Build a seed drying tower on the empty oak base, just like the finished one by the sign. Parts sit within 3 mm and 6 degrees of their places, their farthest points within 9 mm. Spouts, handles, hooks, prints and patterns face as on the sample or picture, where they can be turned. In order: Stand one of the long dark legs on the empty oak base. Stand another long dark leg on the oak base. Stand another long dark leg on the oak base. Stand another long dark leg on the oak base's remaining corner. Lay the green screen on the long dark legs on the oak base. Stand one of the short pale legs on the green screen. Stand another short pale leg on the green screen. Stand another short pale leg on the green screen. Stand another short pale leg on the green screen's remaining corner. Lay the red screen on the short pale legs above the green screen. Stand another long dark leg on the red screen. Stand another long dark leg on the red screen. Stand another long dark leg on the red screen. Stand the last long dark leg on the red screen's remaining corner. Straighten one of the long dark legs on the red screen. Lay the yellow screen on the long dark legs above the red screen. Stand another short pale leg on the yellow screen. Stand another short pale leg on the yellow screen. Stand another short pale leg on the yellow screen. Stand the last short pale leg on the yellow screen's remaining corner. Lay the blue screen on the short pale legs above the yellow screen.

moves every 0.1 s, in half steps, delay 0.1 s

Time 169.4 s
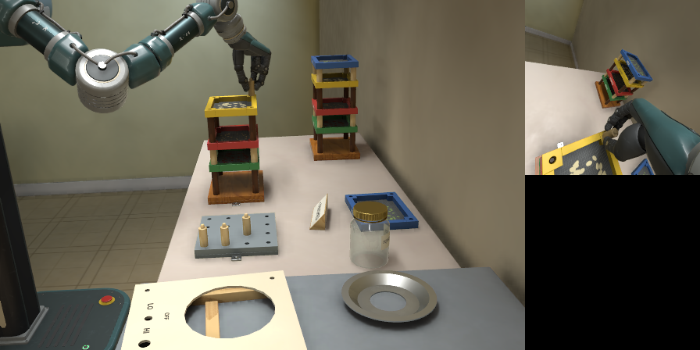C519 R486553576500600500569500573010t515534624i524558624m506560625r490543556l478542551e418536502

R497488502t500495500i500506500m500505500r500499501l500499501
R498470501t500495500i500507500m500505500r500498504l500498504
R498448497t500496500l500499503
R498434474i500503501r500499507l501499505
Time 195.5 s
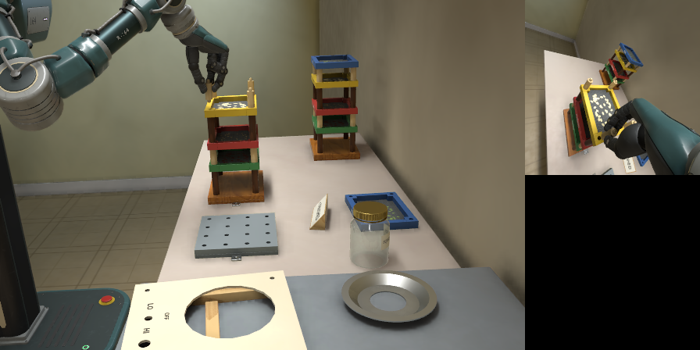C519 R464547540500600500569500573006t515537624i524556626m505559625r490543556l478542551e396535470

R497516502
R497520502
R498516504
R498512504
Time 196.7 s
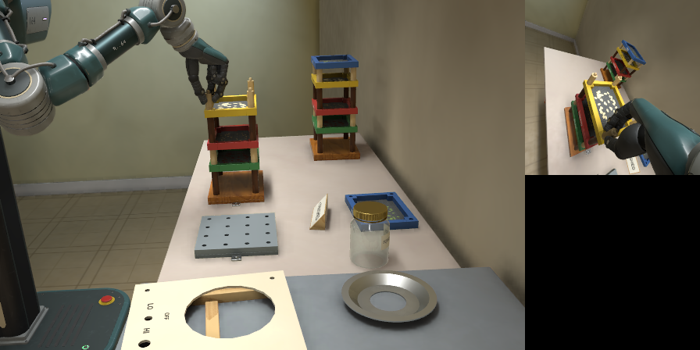C519 R463553540501600501569499573006t514537624i524556625m505559624r490543556l478542551e393537470

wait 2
R497508502
R497504502t502514496i498492498m500493498
R497502502t501505498i499497499m500498499
R497500502t500499500i500500499m500501500
Rt500499500i500501500
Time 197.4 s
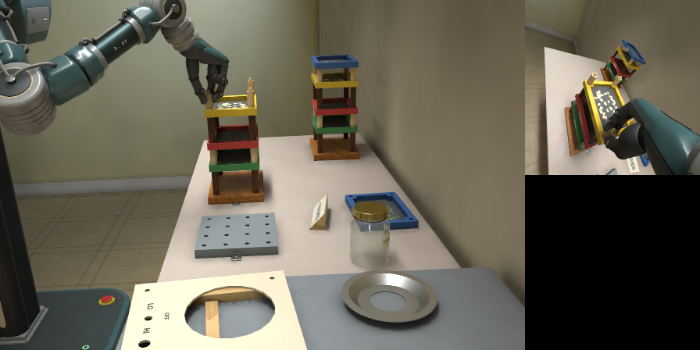C519 R463553540500600500569500573007t514536624i524556625m505559624r490543556l478542551e393537470

Rt500498500i500502500m500502500
Rt500498500i500502500m500502500
Rt500494500i500507500m500506500r500499501l500499501
Rt501494500i500509500m501508501r500500503l500500503
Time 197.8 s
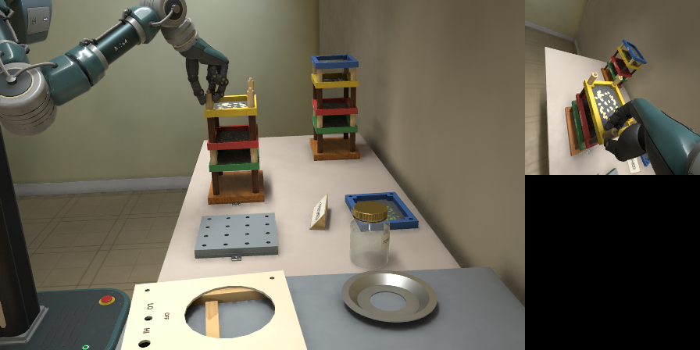C519 R463553540500600500569500573014t514532624i524560625m505563624r490543556l478542551e393537470

Ri500506500m501505501r500499504l500499504
Rm501501501r500497504
Rm500498500r500498505l501497504
Rm500498500r500499505l501498503
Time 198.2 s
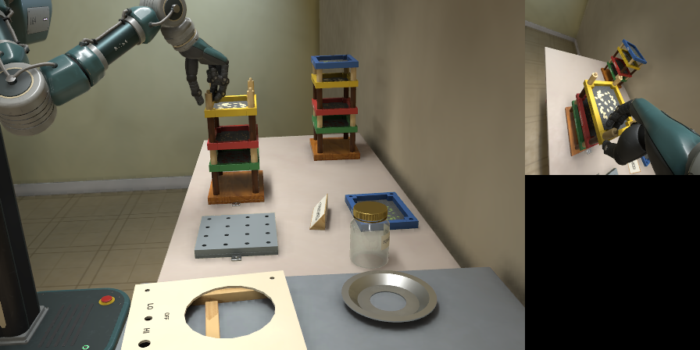C519 R463553540500600500569500573024t515528624i524566625m506567625r490540562l478540556e393537470

R498488501l501499503
R498470501r500500502
R504456489500502500500l500500501
R515452469500508500500r500500501
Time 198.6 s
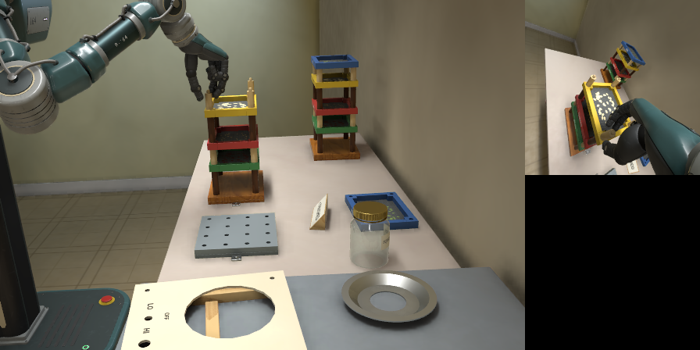C519 R464548539500600500569500573023t515528624i524566625m506566625r490540565l479539559e395535470

R527464445502512499500
R534486428502516496500
R530506430500516497500
R524510445500512497500
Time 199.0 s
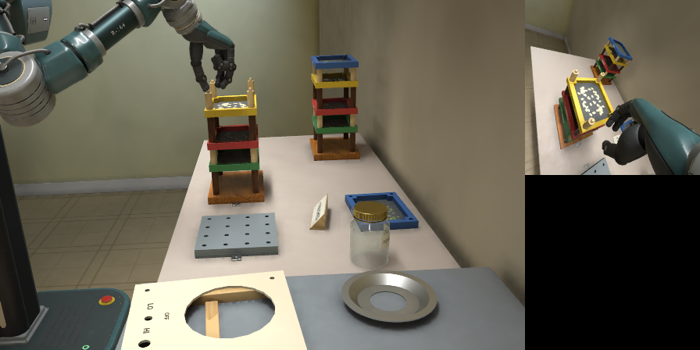C519 R470545527501600501576498565023t515528624i524566625m506566625r490540566l478539559e393532465

R516504468499508498500
hold
hold
hold
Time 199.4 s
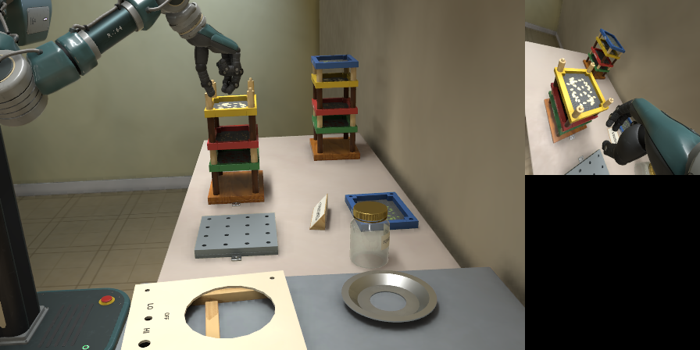C519 R472546522502600501578498563023t515528624i524566625m506566625r490540566l478539559e392531464

hold
B501500500
B506500499
R498500501 B517499496
B529498492
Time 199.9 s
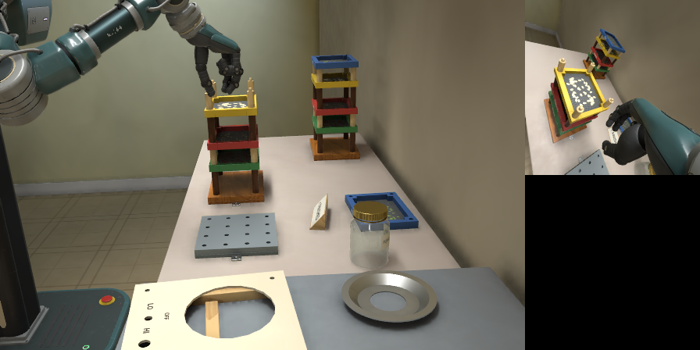C519 R473545522502600501578498563023t515528624i524566625m506566625r490540566l478539559e394531464

B541496490
B548495488
B553495487
B553495487
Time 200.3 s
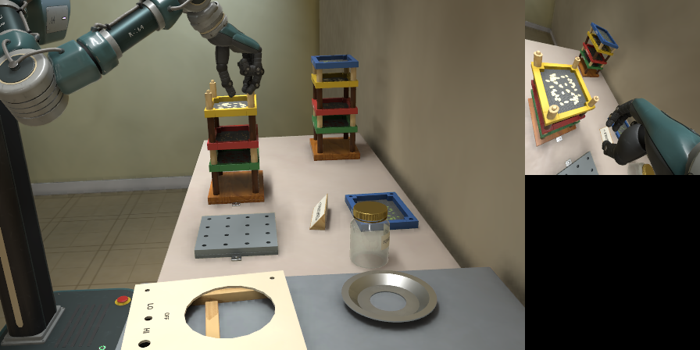C519 R488546517502600501580498560023t515528624i524566625m506566625r490540566l478539559e408531461

B549495488
B542496490
B533497491
B522498494
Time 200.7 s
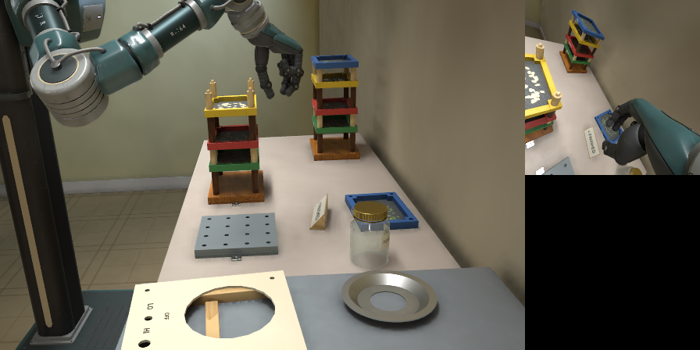C519 R506546511502600501582498558023t515528624i524566625m506566625r490540566l478539559e423531457

hold
hold
hold
hold
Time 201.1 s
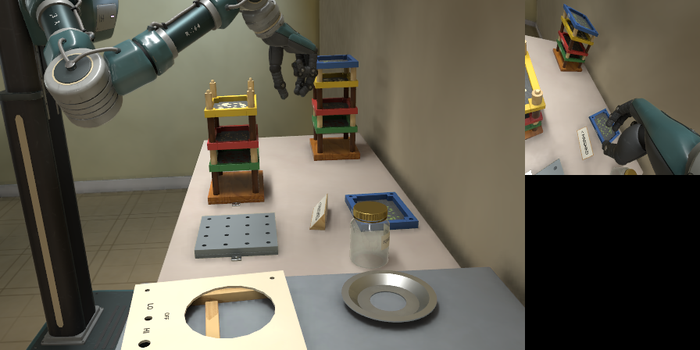C519 R509545510502600501582498557023t515528624i524566625m506566625r490540566l478539559e424531457

hold
hold
hold
hold
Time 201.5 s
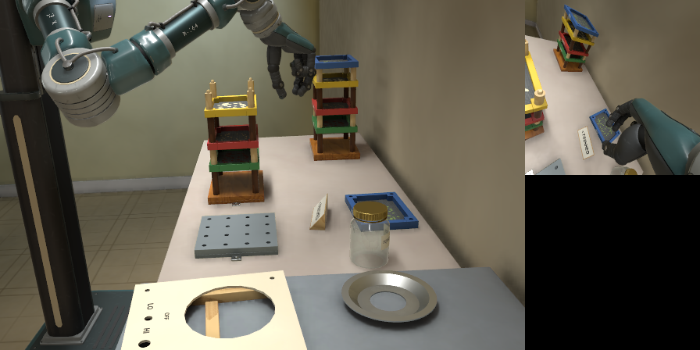C519 R509546510502600501582498557023t515528624i524566625m506566625r490540566l478539559e425531457

hold
hold
R514518504502506499500
R529540504500514497500
R548566507502524496500
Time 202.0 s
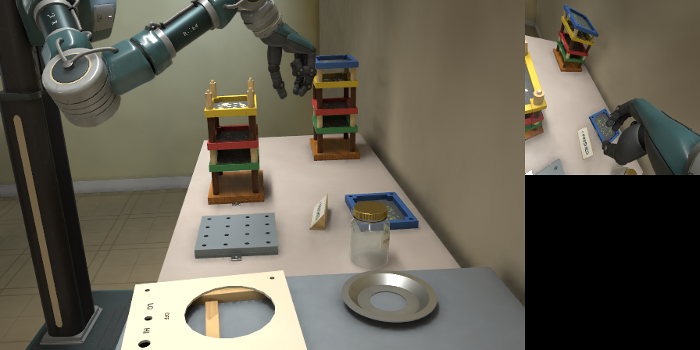C519 R511548510502600501584497555023t515528624i524566625m506566625r490540566l478539559e425533458

R561580506500530494500
R567590508502534493500
R567592508502534493500
R567590508502534493500
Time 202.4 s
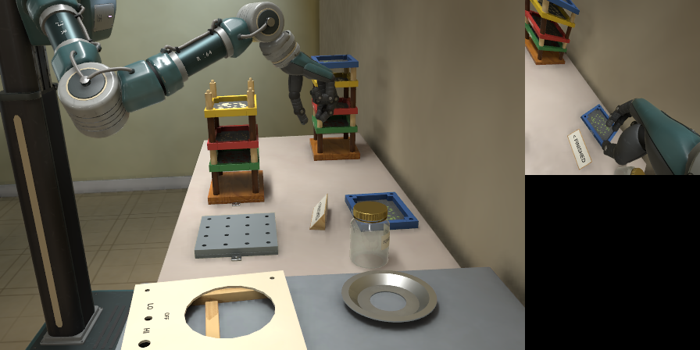C519 R524564511506600502593494537023t515528624i524566625m506566625r490540566l478539559e428541467

R566590507500532494500
R562594508500530494500
R556598507500528494500
R544604505500524494500
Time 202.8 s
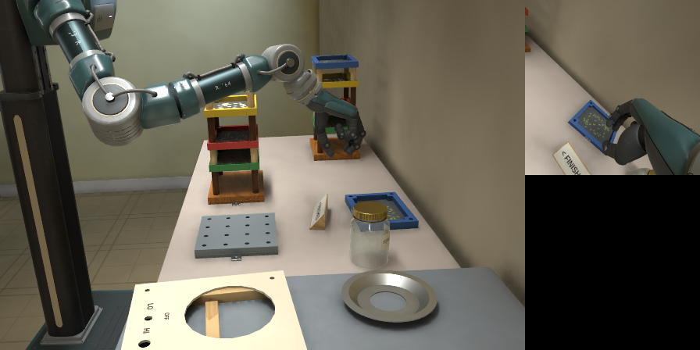C519 R537582512509600501598491517023t515528624i524566625m506566625r490540566l478539559e432547480

R531602505500518494500
R515588503
R507562502500504497500
R501532502
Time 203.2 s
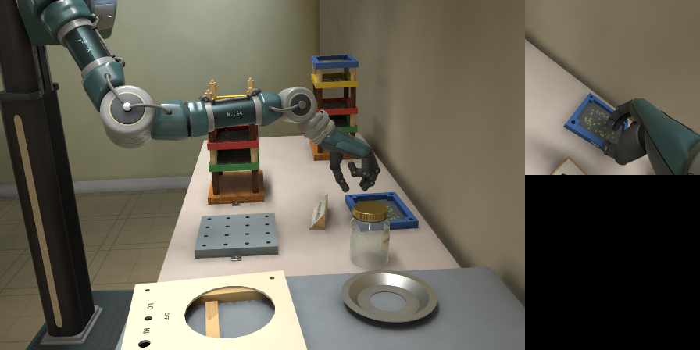C519 R543601513512599501599488507023t515528624i524566625m506566625r490540566l478539559e433551488

hold
R498500501
hold
hold
hold
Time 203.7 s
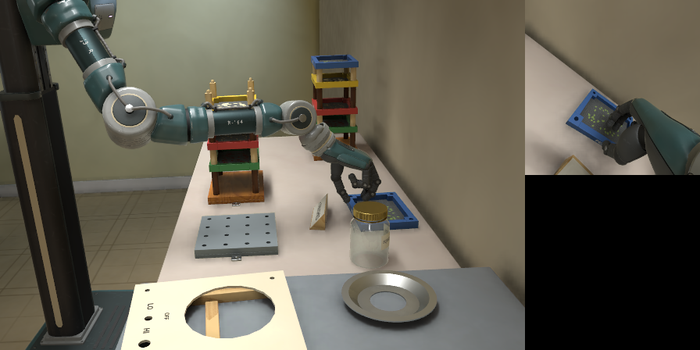C519 R543604513512599501599488506023t515528624i524566625m506566625r490540566l478539559e433551488

hold
hold
R497496500
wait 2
R498500501
hold
R500508503
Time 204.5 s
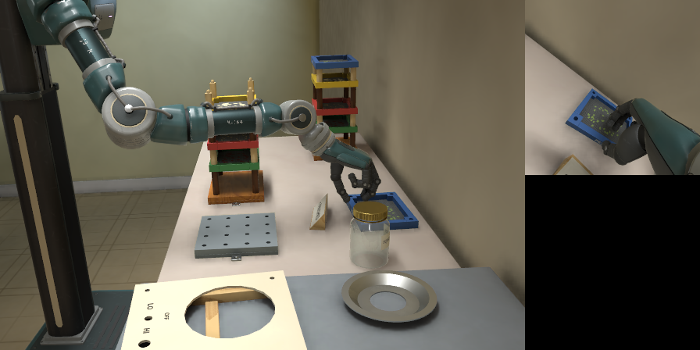C519 R543604513512599501599488506023t515528624i524566625m506566625r490540566l478539559e433551488

R500522503499498498500
R497534503t500504500i500496500m500495500
R497536503
R497528503i500496500m500495500
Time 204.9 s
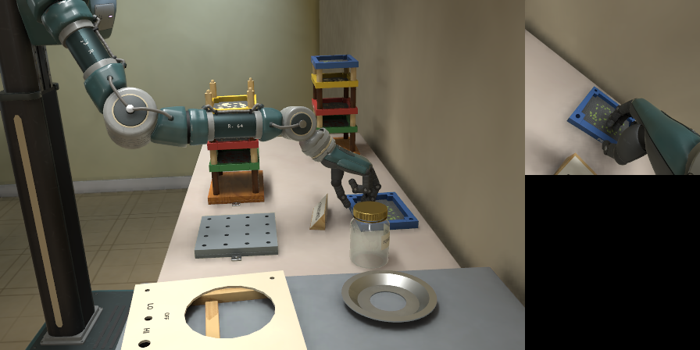C519 R543608513513599501599487507019t515530624i524564625m506564625r490540566l478539559e433552490

R498514501t500503500i500496500m500495500
Rt500503500i500496500m500495500
Rt500503500i500496500m500495500
Rt500504500i500496500m500500499
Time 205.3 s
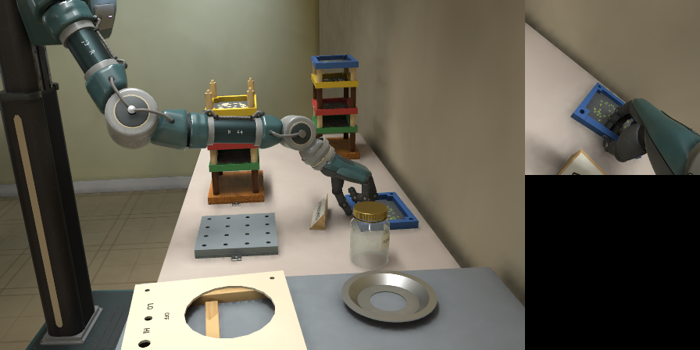C519 R543611513513599501599487507011t515533624i524559625m506559626r490540566l478539559e433552491

Rt501506498i499498499m500497498r500500499
Rt501514495i498495497m499493496r500500497l501501498
Rt502520492i498491496m499489495
R498498501499500498500t502518493r500500497l501501497
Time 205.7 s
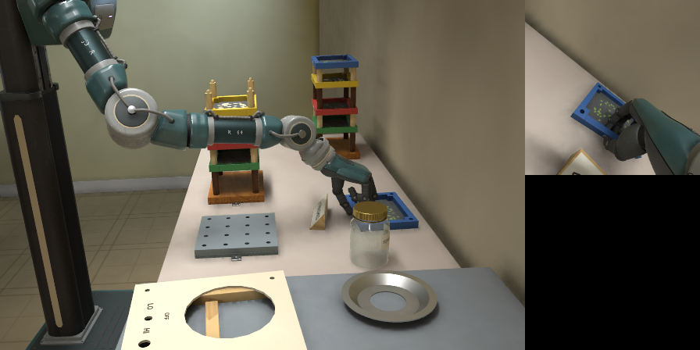C519 R543611513513599500599487507008t515535624i523558625m506558625r490540564l479540558e433552491

R498492501500500494500r500500497
R498486501501500492500l500500498
R497478500501500492500r500500497l500500498
R498464501
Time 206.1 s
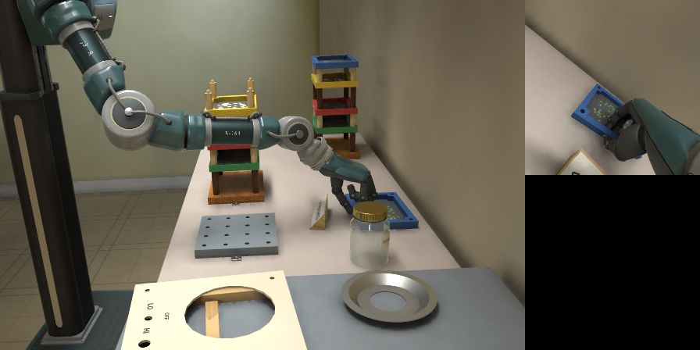C519 R543609513517599501598483507007t515536623i524558625m506558625r490540560l479540555e431553490

R498444501500500497500r500501497l500501498
R498420504500498497500
R493396504i498490496r500501498l500501498
R484382506500496500500
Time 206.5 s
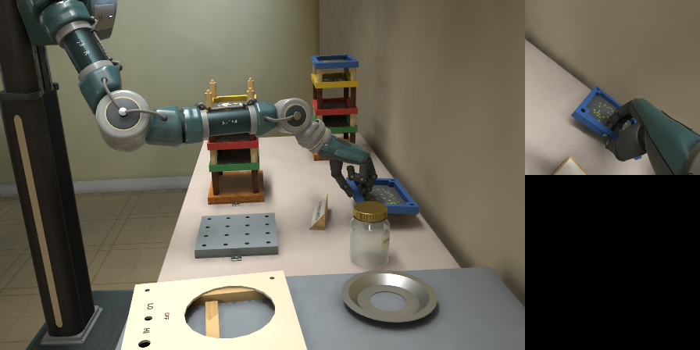C519 R542595513518598501598482508007t515536623i524559625m506559625r490541558l478541553e430552486

R477376509500494500500
R469380513500492500500t501516494r500501499l500501499
R465380514500492500500
R460382515500490500500
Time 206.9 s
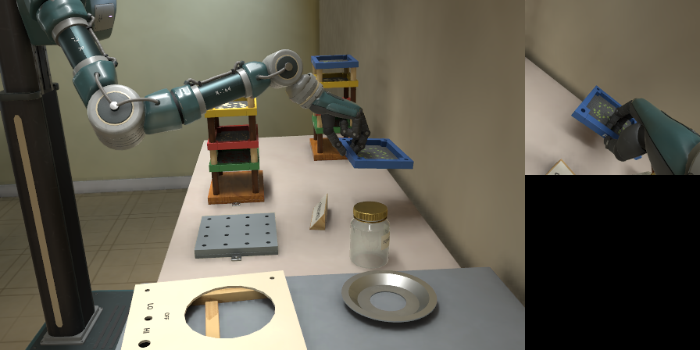C519 R537572515518598502598482512007t515536623i524559625m506559625r490542556l478542551e430548479

R459382514500490500500r499501499
R459382514500490500500e515466466
R460382515500490500500
R463396516501490502500
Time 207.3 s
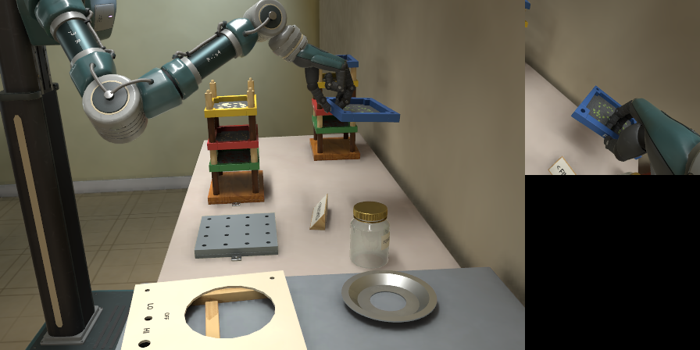C519 R529549517518598503597482518007t515536623i524559625m506559625r490543556l478542551e433542473

R471418512501492502500
R481446508
R490474503
hold
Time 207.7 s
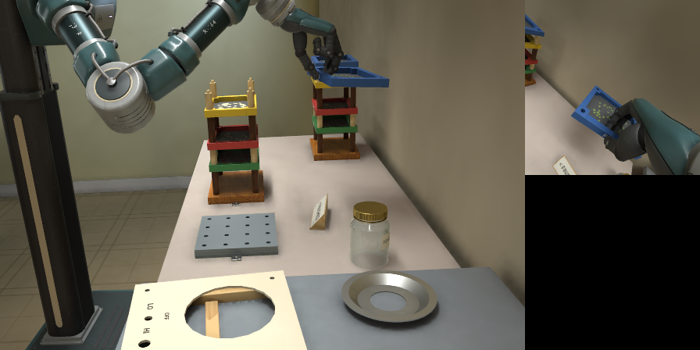C519 R525538518517599504596483522007t515536623i524559625m506559625r490543556l478542551e436538471

hold
hold
B498502499
B493507497
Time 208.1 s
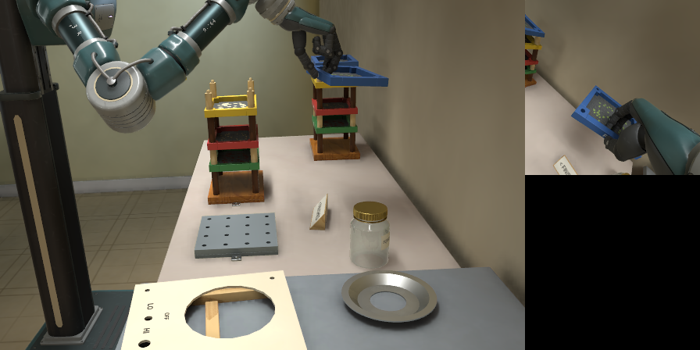C519 R525538518517599504596483522007t515536623i524559625m506559625r490543556l478542551e435538471

B484515493
B476524489
B468533485
B462539482
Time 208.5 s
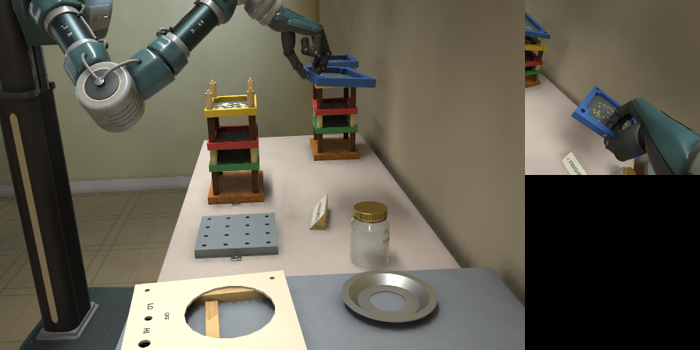C519 R515538523517599503597483519007t515536623i524559625m506559625r490543556l478542551e425538478

B456545479
B453548477
B451551476
B450552476
